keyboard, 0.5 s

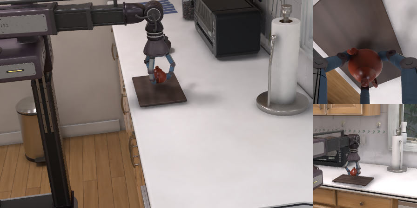R -43 757 1780, 0 100 -1, 61 0 -79, 56, tips 0 -35 146, 31 18 147, -32 18 146. Camera 819, -3 44 90, 100 6 0

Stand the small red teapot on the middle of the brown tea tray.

> f5 w1 x14
